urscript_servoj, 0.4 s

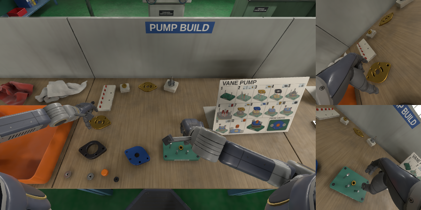R joints 61 43 -112 131 6 -93 66, 355 -114 153, 0 0 -100, 100 0 0, 34, tips 15 23 125, 24 71 125, 7 72 125, -10 40 66, -21 39 59. L joints 69 84 -127 92 46 -22 51, 493 340 74, 0 0 -100, -99 10 0, 61, tips 15 5 125, 15 -99 126, 6 -44 74, -10 -40 66, -21 -39 60. Torso joints 653. Base. Head 0 53. Camera 107 1 706, 60 0 -80, 0 -100 0
servoj([1.0582, 0.7581, -1.9533, 2.2906, 0.1131, -1.6271, 1.1568]) # right
rq_move(165) # right
set_thumb([0.015, 0.023, 0.125]) # right
set_index([0.024, 0.071, 0.125]) # right
set_middle([0.007, 0.072, 0.125]) # right
set_ring([-0.010, 0.040, 0.066]) # right
set_little([-0.021, 0.039, 0.059]) # right
servoj([1.2093, 1.4742, -2.2087, 1.6043, 0.8107, -0.3882, 0.8824]) # left
rq_move(93) # left
set_thumb([0.015, 0.005, 0.125]) # left
set_index([0.015, -0.099, 0.126]) # left
set_middle([0.006, -0.044, 0.074]) # left
set_ring([-0.010, -0.040, 0.066]) # left
set_little([-0.021, -0.039, 0.060]) # left
set_torso([0.653])
set_base([0.000, 0.000, 0.0000])
set_head([-0.0006, 0.9258])

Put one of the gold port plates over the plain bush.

set_index([0.023, 0.071, 0.125]) # right
set_little([-0.021, 0.039, 0.060]) # right
servoj([1.1846, 1.4152, -2.2071, 1.5473, 0.7813, -0.3859, 0.8789]) # left
set_base([0.000, 0.000, 0.0001])
